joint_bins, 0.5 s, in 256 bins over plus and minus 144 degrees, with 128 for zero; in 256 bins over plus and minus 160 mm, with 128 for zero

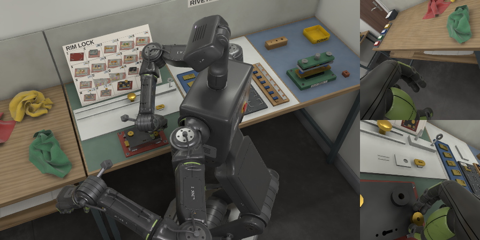R joints 81 -1 -113 105 83 -107 -165, 298 -29 874, 1 0 -100, 11 -99 0, 24, tips 16 27 125, 24 65 126, 6 67 125, -10 41 66, -21 40 59. L joints 87 119 -74 123 95 -63 6, 300 485 1101, 0 -1 -100, -100 0 0, 36, tips 15 -21 125, 24 -72 126, 6 -72 126, -10 -40 66, -22 -39 60. Torso joints 470. Base. Camera -233 861 2169, 27 -59 -76, -92 -39 -2

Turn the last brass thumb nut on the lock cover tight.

127 129 129 125 132 128 133 44 128 129 127 128 122 128 128 125 128 128 128 128 128 128 128 128 128 128 128 128 128 128 97 128 128 128 128 128 128 128 128 128 128 128 128 128 128 128 127 128 128 128
